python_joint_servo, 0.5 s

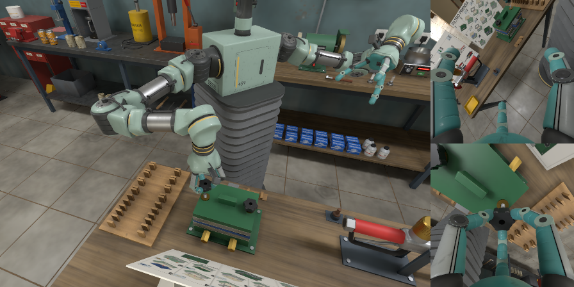R joints 74 71 -68 120 131 -121 -144, 391 -370 192, 0 0 -100, -60 -80 0, 31, tips 0 -23 146, 21 11 146, -19 12 146. L joints 63 57 -23 110 -97 108 -148, 435 218 403, 14 -78 -61, -98 -18 0, 142, tips 0 82 147, 71 -41 147, -71 -41 147. Torso joints 396. Base. Camera 791 -562 747, -65 37 -66, 50 87 0
right.servo_j([1.286, 1.248, -1.187, 2.103, 2.278, -2.118, -2.506])
right.gripper.move(0.031)
right.move_thumb(0.000, -0.023, 0.146)
right.move_index(0.021, 0.011, 0.146)
right.move_middle(-0.019, 0.012, 0.146)
left.servo_j([1.097, 0.998, -0.399, 1.928, -1.698, 1.886, -2.589])
left.gripper.move(0.142)
left.move_thumb(0.000, 0.082, 0.147)
left.move_index(0.071, -0.041, 0.147)
left.move_middle(-0.071, -0.041, 0.147)
torso.move(0.396)
base.move(0.000, 0.000, 0.000)

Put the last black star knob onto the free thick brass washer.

right.servo_j([1.201, 1.254, -1.175, 2.105, 2.172, -2.043, -2.560])
right.gripper.move(0.016)
right.move_thumb(0.000, -0.008, 0.139)
right.move_index(0.003, 0.000, 0.137)
right.move_middle(-0.004, 0.000, 0.138)
